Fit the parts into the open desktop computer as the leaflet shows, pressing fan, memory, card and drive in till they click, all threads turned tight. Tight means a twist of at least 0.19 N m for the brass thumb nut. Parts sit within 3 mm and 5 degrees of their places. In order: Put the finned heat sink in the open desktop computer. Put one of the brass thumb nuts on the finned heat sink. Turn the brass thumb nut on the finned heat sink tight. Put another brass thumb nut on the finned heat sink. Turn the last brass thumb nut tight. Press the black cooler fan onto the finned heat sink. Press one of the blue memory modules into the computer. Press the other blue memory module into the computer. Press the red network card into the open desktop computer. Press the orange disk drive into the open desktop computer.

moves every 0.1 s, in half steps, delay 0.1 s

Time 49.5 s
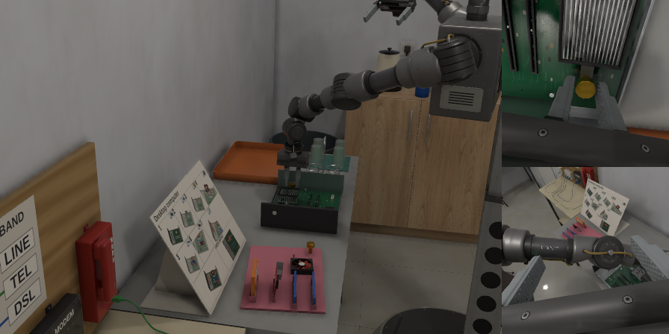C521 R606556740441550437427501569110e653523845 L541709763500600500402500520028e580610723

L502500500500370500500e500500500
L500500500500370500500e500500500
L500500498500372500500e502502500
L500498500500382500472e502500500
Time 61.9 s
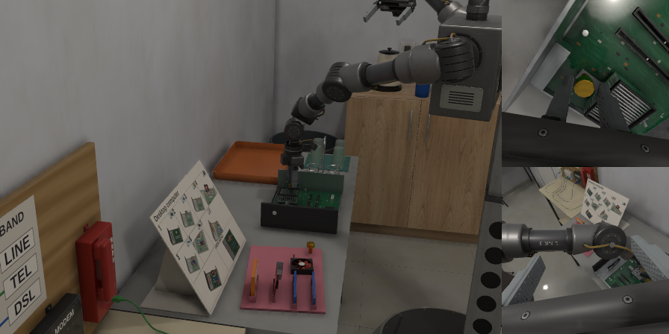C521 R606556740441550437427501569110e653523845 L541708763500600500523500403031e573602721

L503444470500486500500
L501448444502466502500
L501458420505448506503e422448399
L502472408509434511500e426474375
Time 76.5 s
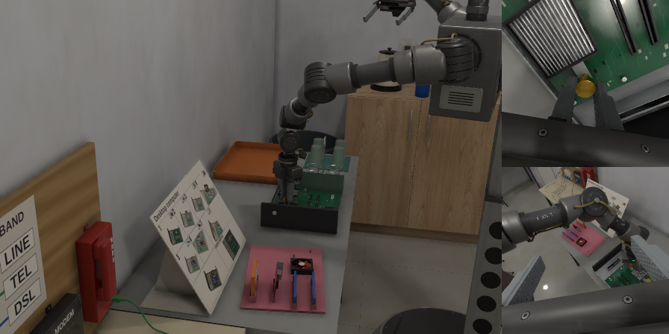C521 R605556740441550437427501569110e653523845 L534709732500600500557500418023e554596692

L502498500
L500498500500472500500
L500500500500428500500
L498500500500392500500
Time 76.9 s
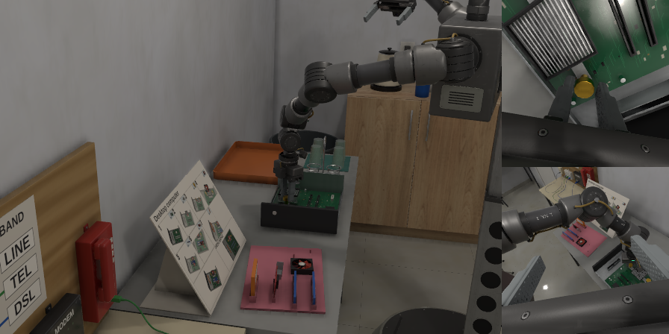C521 R606556740441550437427501569110e653523845 L535709732500600500561500421028e554596691

L498500498500378500500
L500500500500378500500
L500500500500376500500
L500500500500376500500
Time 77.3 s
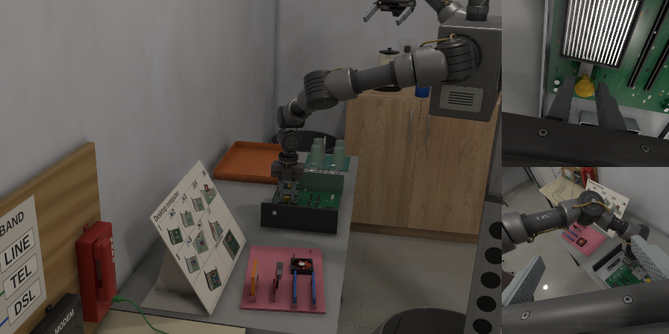C521 R606556740441550437427501569110e653524845 L535709732500600500599500487028e554601688

L500500498500376500500
L500500500500376500500
L500500500500376500500
L502500500500376500500
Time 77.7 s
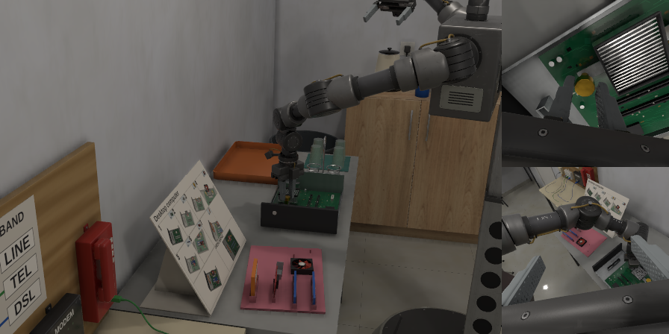C521 R606556740441550437427501569110e653524845 L535709732500600500575500566028e555607685

L502500500500376500500
L500500500500378500500
L500500500498378500500
L500500500498376500500
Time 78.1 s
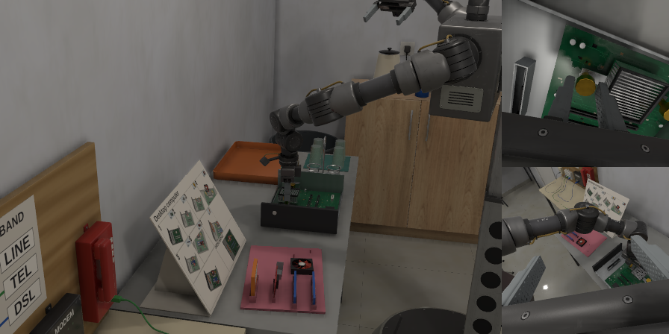C521 R606556740441550437427501569110e653524845 L535709732500600500499500600028e557613683

L500500500500376500500
L502502500500378500500
L500500500500378500500
L502500500500378500500
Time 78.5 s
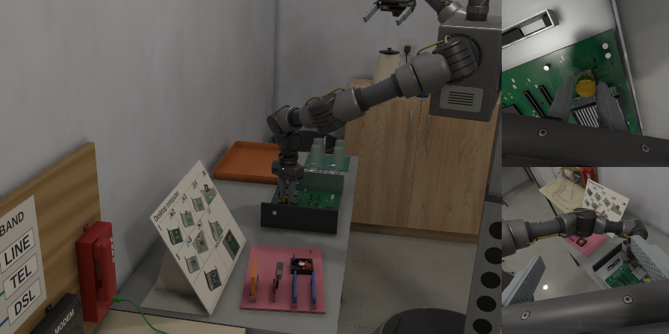C521 R606556740441550437427501569110e653524845 L535709732500600500424500565028e559617682

L500500500500378500500
L500500500500376500500
L500500500500376500500
L500500500500378500500
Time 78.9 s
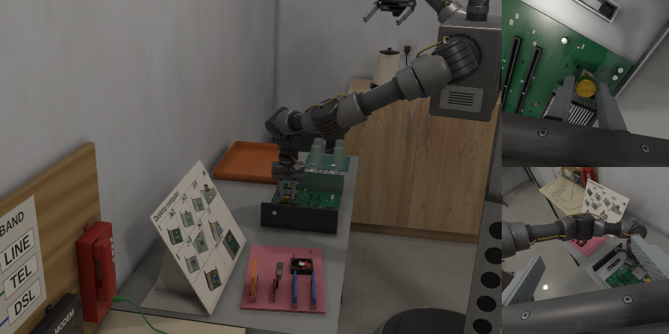C521 R606556740441550437427501569110e653524845 L535709732500600500401500486028e562622681

L500500500500376500500
L500500500500376500500
L502500500500376500500
L500500500500402500472
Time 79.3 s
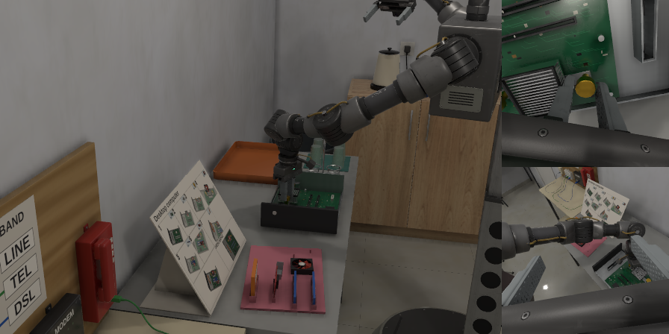C521 R606556740441550437427501569110e653524845 L535709732500600500446500416028e564626681

L502500500500446500500
hold
hold
L500500500500528500500
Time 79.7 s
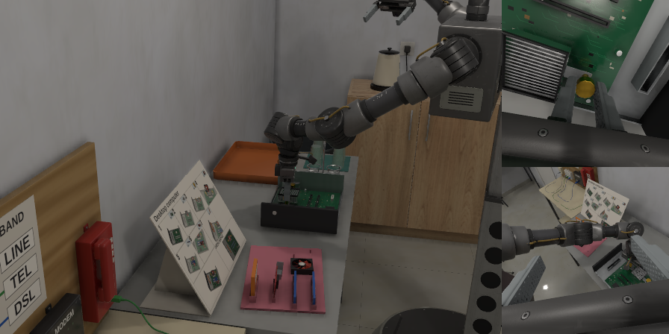C521 R606556740441550437427501569110e653524845 L535709732500600500488500401023e566628681

L500500500500576500500
L500500500500614500500
L500500500500628500500e482472502
L500500500500630500500
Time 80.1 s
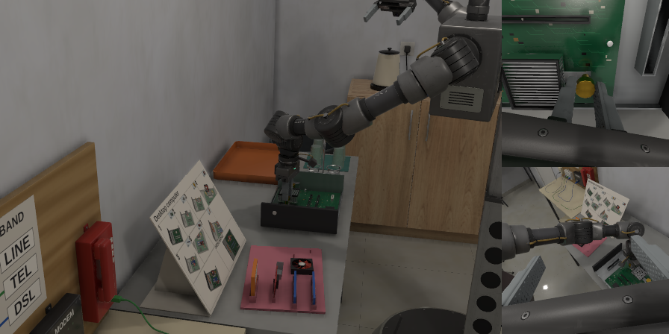C521 R606556740441550437427501569110e653523845 L535709732500600500447500415023e565626681

L502500502500630500500
L502500502500630500500
L502500502500632500500
L502500502500630500500
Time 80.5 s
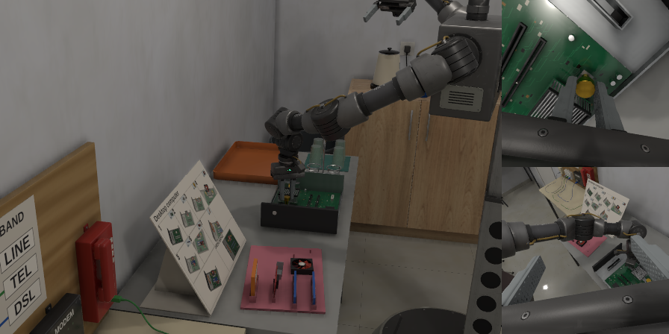C521 R606556740441550437427501569110e653523845 L535709732500600500401500488023e561621681

L502500502500630500500
L504500502500630500500
L504500502500630500500
L504500502500630500500
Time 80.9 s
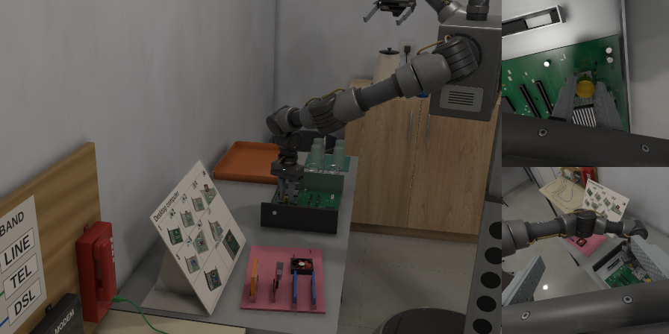C521 R606556740441550437427501569110e653523845 L534709732500600500429500570023e559617682

L504500500500630500500
L504500500500630500500
L504500500500630500500
L504500500500630500500
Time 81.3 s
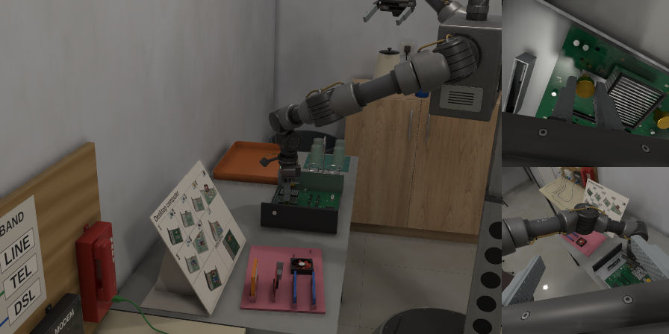C521 R606556740441550437428501569110e653523845 L534709732500600500511500599023e557612683

L504500500500632500500
L504500500500630500500
L504500498500630500500
L504500498500632500500
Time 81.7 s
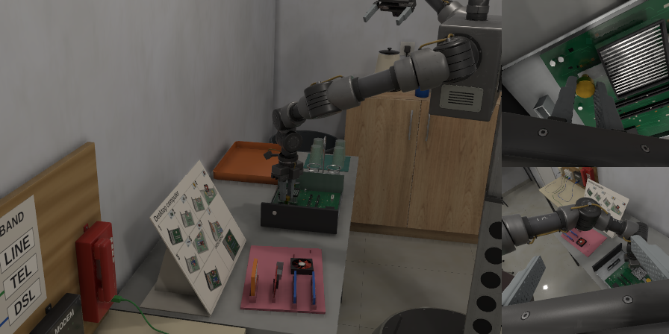C521 R606556740441550437428501569110e653523845 L534709732500600500584500554023e555607685

L504500498498632500500
L502500498498630500500
L502500498498628500500
L502500498500630500500
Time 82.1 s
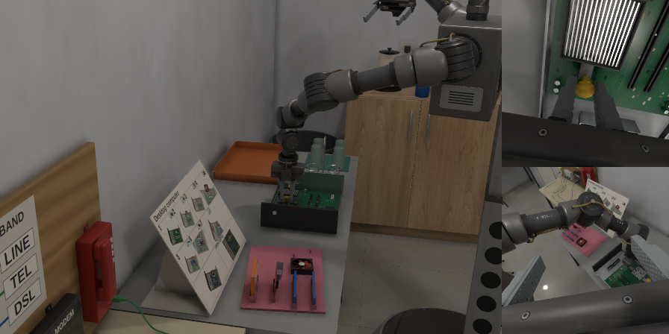C521 R606556740441550437427501569110e653523845 L535709732500600500595500468023e554601688

L502500498500630500500
L502500498500602500500
L500500498500556500500
hold
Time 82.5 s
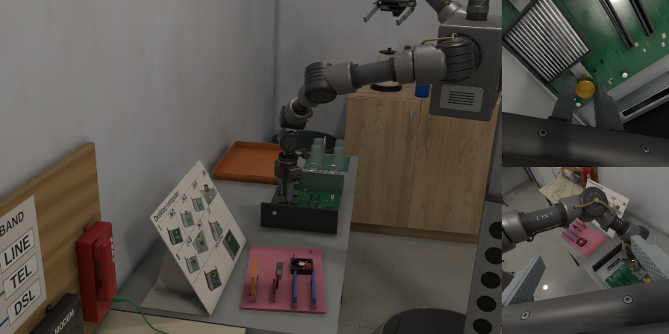C521 R606556740441550437427501569110e653523845 L535709732500600501539500408023e554595692

hold
hold
L500500500500498502510
L500500500500498502505
hold
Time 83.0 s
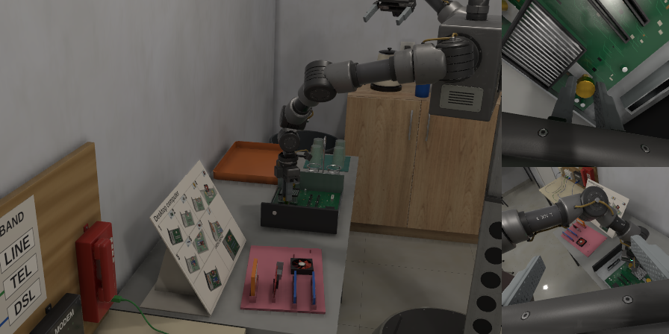C521 R606556740441550437427501569110e653523845 L535709732500600500531500405023e554595692

hold
hold
hold
L502500500500474500500
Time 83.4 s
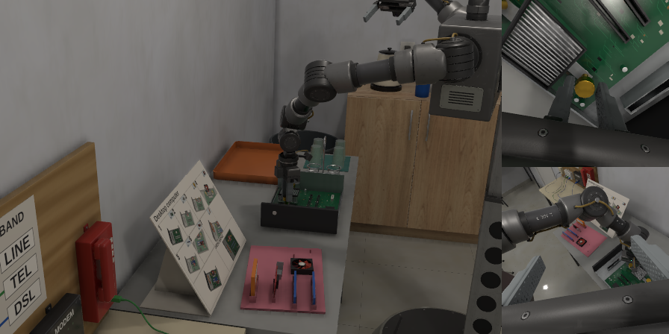C521 R606556740441550437427501569110e653523845 L535709732500600500532500405028e554595692

L502500500500426500500
L500500500500388500500
L498498500500370500500
L498500498500370500500
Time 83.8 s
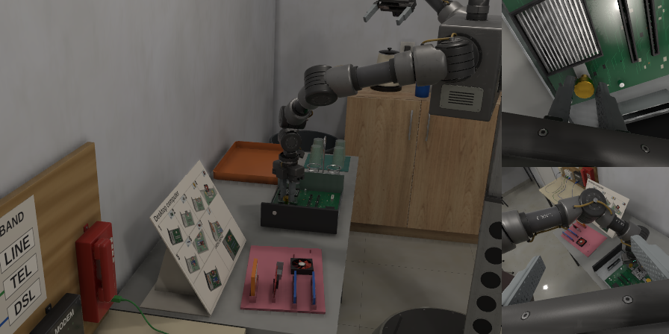C521 R606556740441550437427501569110e653523845 L535709732500600500576500435028e554598690

L500500500500370500500
L500500500500372500500
L500500500500372500500
L500500498500370500500
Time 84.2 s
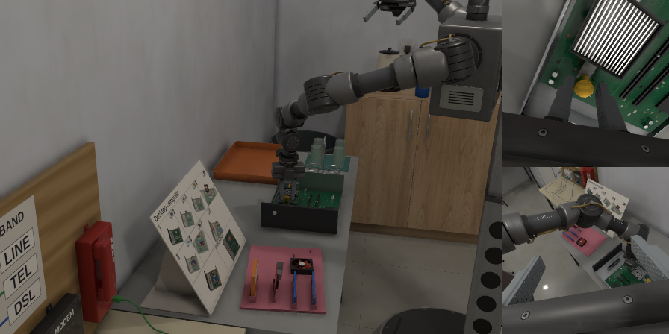C521 R606556740441550437427501569110e653523845 L535709732500600500598500518028e555604686

L500500500500370500500
L500500500500372500500
L500500500500370500500
L500500500500370500500
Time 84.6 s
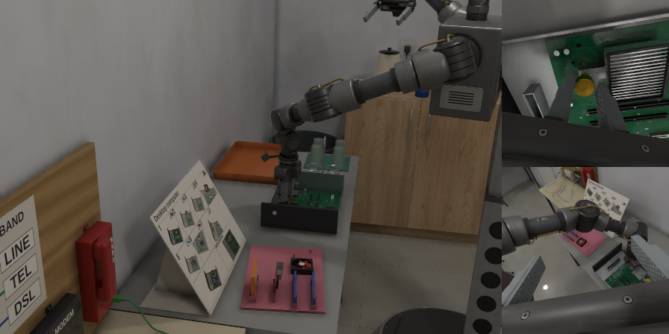C521 R606556740441550437427501569110e653523845 L535709732500600500547500588028e556610684

L502500500500372500500
L502500500500372500500
L500500500500370500500e508518499
L500502500500372500500
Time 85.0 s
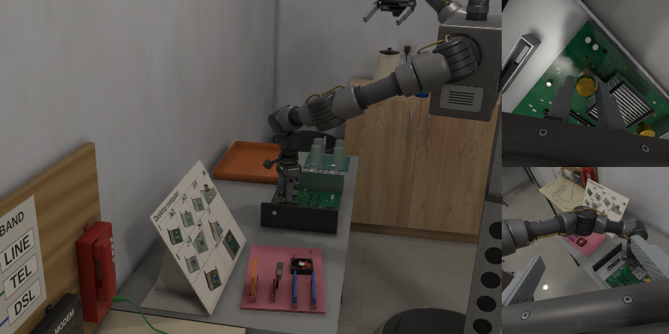C521 R606556740441550437427501569110e653523845 L535709732500600500461500592028e558615682

L500500502500370500500
L502500500500370500500
L500498500500372500500
L500500498500372500500
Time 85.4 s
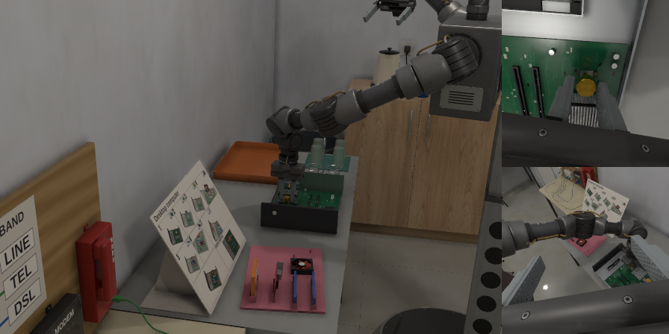C521 R606556740441550437427501569110e653523845 L535709732500600500404500527028e560619681

L500500500500370500500
L500502500500370500500
L500502500500370498500
L500500500500372500500
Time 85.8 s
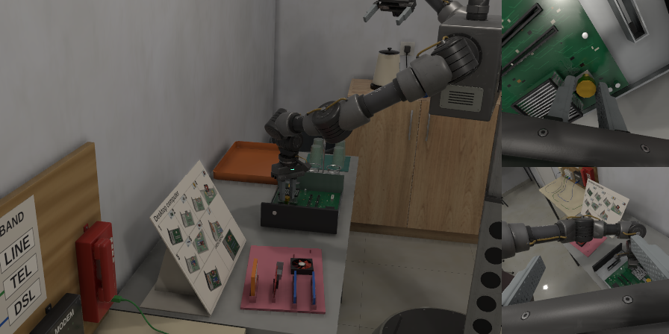C521 R606556740441550437427501569110e653523845 L535709732500600500419500441028e563623681

L502500500500372500500
L502500500500398500472
L500500500500446500500
L498498500500484500500
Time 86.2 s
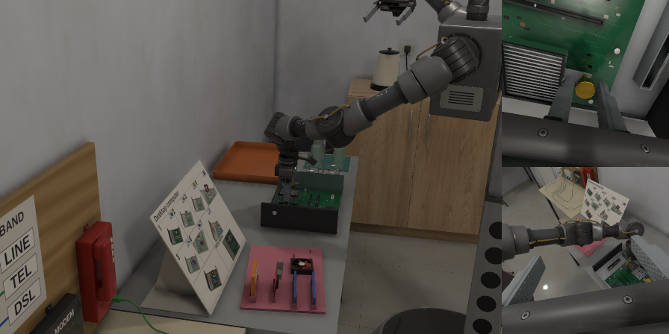C521 R606556740441550437427501569110e653523845 L535709732500600500483500401028e566627682

hold
L500500500
hold
hold
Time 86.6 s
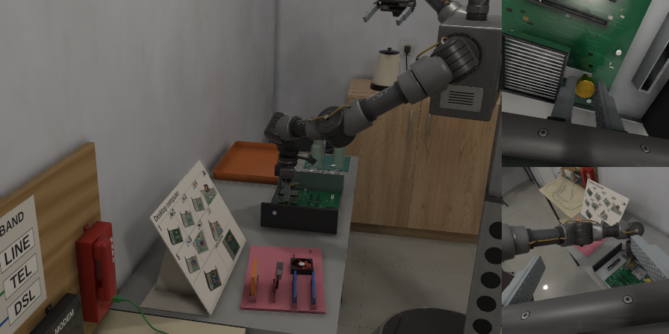C521 R606556740441550437427501569110e653523845 L535709732500600500485500401023e566627682

hold
L500500500500526500500
L500500500500574500500
L500500500500612500500
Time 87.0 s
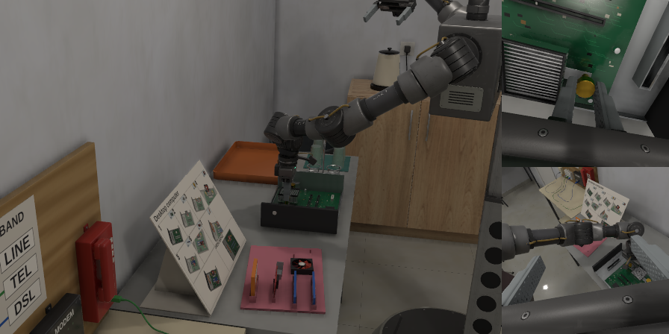C521 R606556740441550437427501569110e653523845 L535709732500600500474500403022e566627682

L502500500500628500500
L502500500500628500500
L502500502500630500500
L502500502500630500500
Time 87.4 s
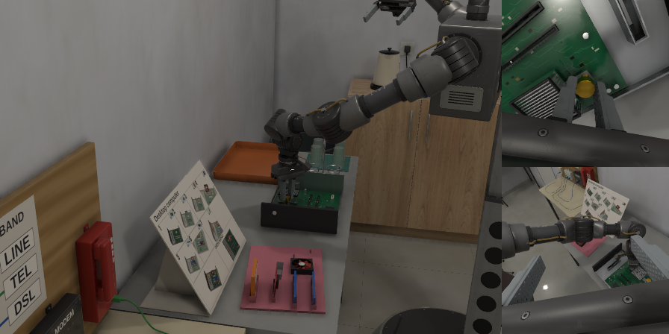C521 R606556740441550437427501569110e653523845 L535709732500600500410500457022e563624681

L502500502500632500500e484474503
L502500502500632500500
L502500502500630500500
L504500502500630500500
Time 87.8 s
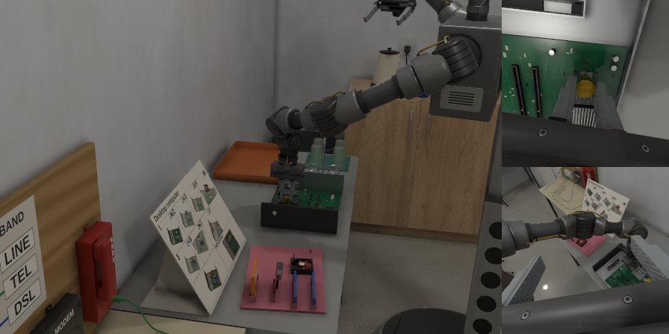C521 R606556740441550437427501569110e653523845 L534709732500600500410500545022e560619682

L504500502500630500500
L504500500500632500500
L504500500500630500500
L504500500500630500500
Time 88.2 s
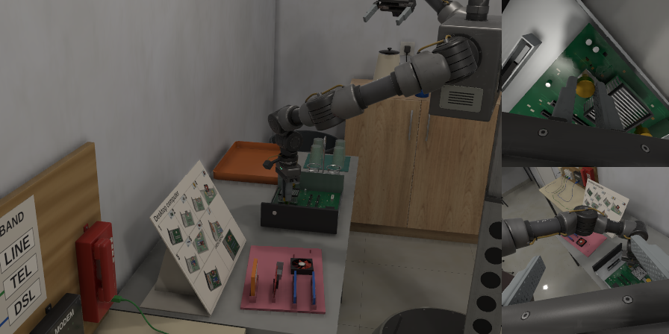C521 R606556740441550437427501569110e653523845 L534709732500600500479500598022e558615683

L504500500500630498500
L504500500500630498500
L504500500500630500500
L504500500500630500500
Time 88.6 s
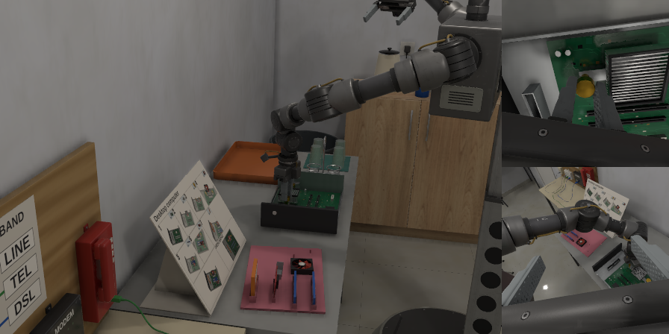C521 R606556740441550437428501569110e653523845 L534709732500600500563500578022e556610684

L504500498498630500500
L504500498498630500500
L504500498498630500500e494464520
L502500498500630500500
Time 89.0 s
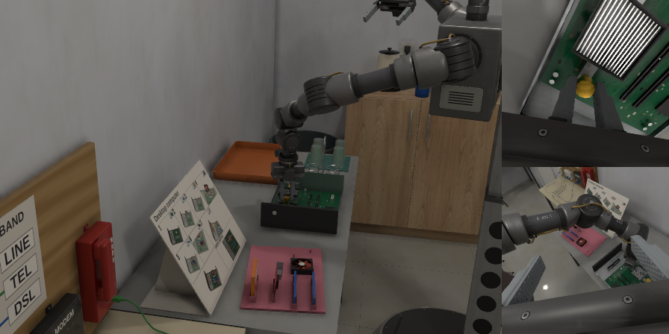C521 R606556740441550437427501569110e653523845 L535709732500600500600500499022e555604686

L502500498500630500500
L502500498500630500500
L502500498500630502500
L502500498500602502500
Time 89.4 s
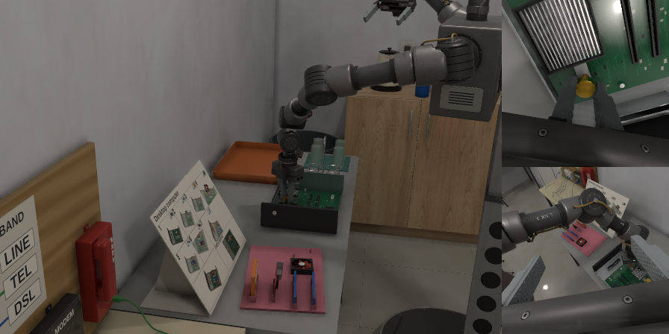C521 R606556740441550437427501569110e653523845 L535709732500600501562500422022e554598690

L502500500500556500500
L502500500500518500500
hold
hold
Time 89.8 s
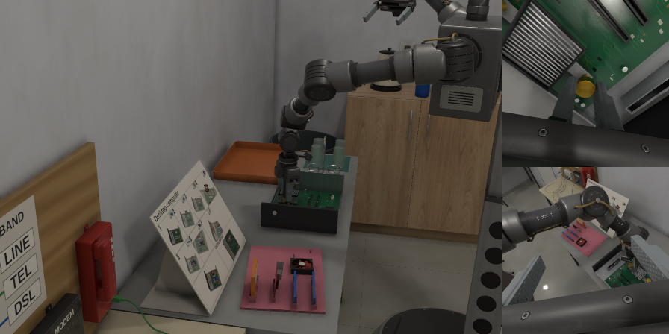C521 R606556740441550437427501569110e653523845 L535709732500600500530500405022e554594692

L502500500500500500510
L500500500500500500506
L500500500
L500498500500498500500
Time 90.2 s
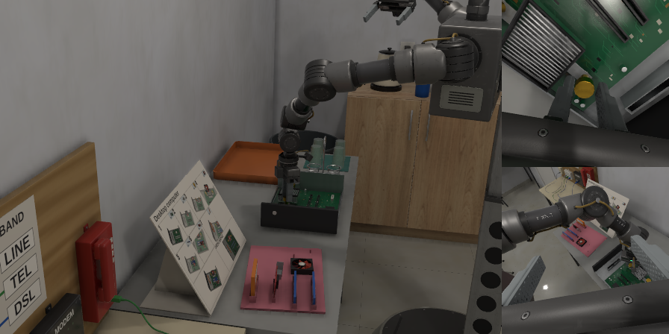C521 R606556740441550437427501569110e653523845 L535709732500600500530500405028e554594693

L500500500500490500500
L500500500500452500500
L500500500500410500500
L500500500500384500500
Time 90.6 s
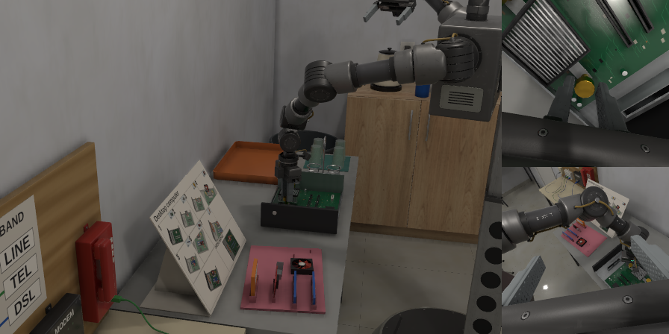C521 R606556740441550437427501569110e653523845 L535709732500600500549500413028e554595692

L498500500500378500500
L500500500500376500500
L500500500500378500500
L500500500500378500500
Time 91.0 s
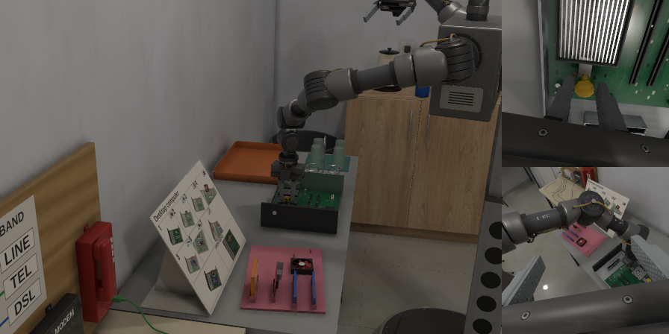C521 R606556740441550437427501569110e653523845 L535709732500600500598500478028e554601688

L500500500500378500500
L500500500500376500500
L502500498500376500500
L500500500500376500500
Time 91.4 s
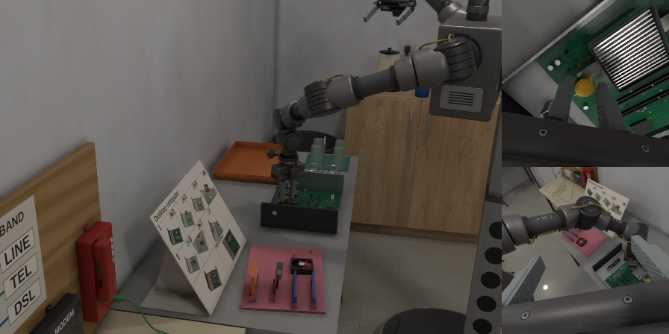C521 R606556740441550437427501569110e653523845 L535709732500600500581500558028e555606685

L500500500500378500500
L500502500500378500500
L500500500500378500500
L500500500500378500500
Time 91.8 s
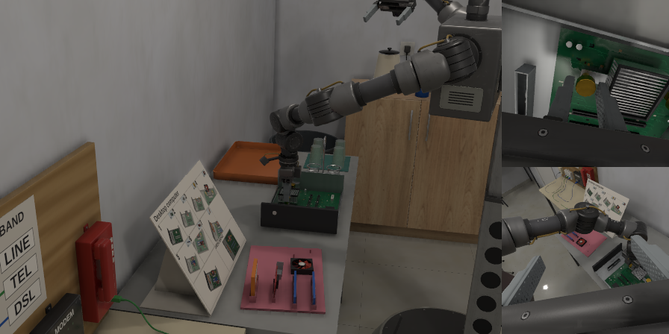C521 R606556740441550437427501569110e653523845 L535709732500600500510500600028e557612683

L502500500500378500500
L500500500500378500500
L500500500500378500500
L500500500500378500500
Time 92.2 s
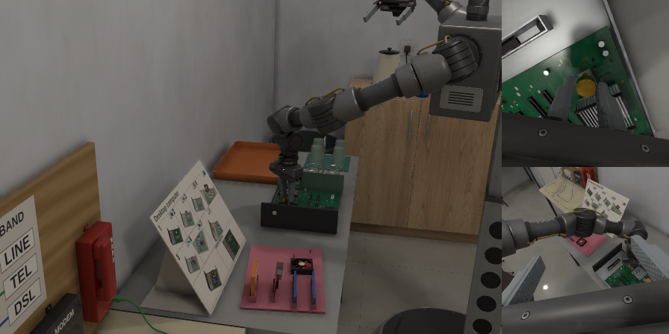C521 R606556740441550437427501569110e653523845 L535709732500600500432500573028e559617682

L502500500500376500500
L502500500500378500500
L500500500500386500472
L500500500500424500500
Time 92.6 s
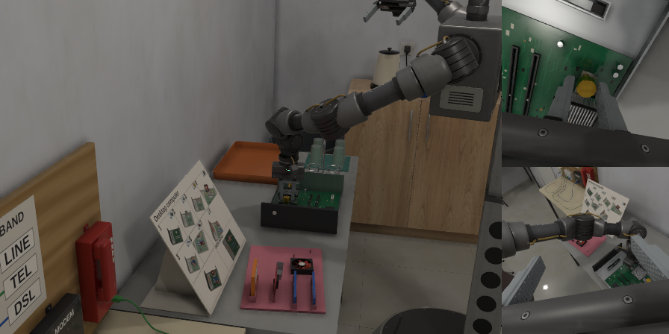C521 R606556740441550437427501569110e653523845 L535709732500600500400500498028e561621681

hold
L500500500500494500500
hold
hold
L502500500500508498500
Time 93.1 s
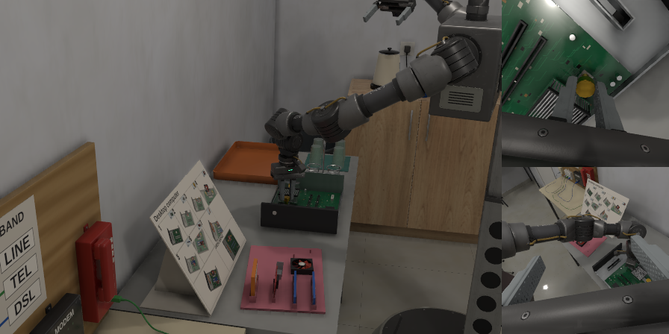C521 R606556740441550437427501569110e653523845 L535709732500600500403500474023e562623681

L502500500500548498500
L502500502500594498500
L502500502500620500500
L502500500500626500500e483472507
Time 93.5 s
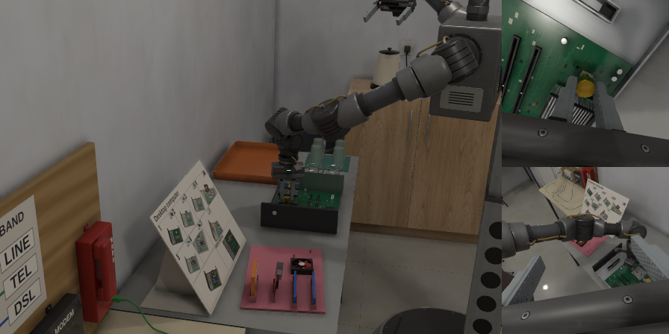C521 R606556740441550437427501569110e653523845 L535709732500600500400500504022e562621681

L504500500500626500500
L504500500500626500500
L504500500500626500500
L504500500500626500500
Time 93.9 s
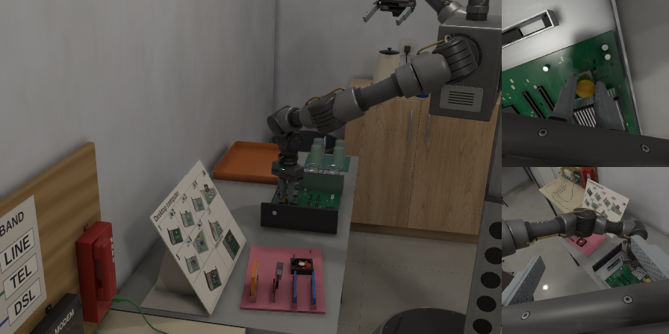C521 R606556740441550437427501569110e653523845 L534709732500600500438500578022e559616682

L504500500498626500500
L504500500498626500500
L504500500498626498500
L504500500498624498500
